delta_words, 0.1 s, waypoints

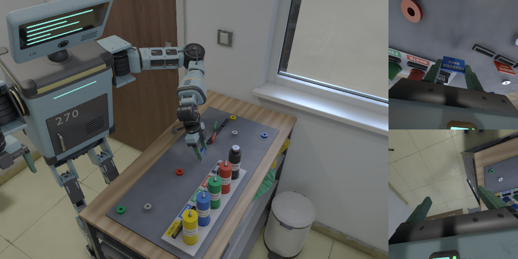R -505 668 577, 7 100 -6, 59 0 81, 110. L 36 952 993, 30 95 -11, 35 0 94, 53. Base. Camera 1025, 0 64 77, 100 0 0

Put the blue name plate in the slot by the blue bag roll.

R right 0 cw 1 L left 13 up 4 near 73 ccw 2 close 3 B500499500
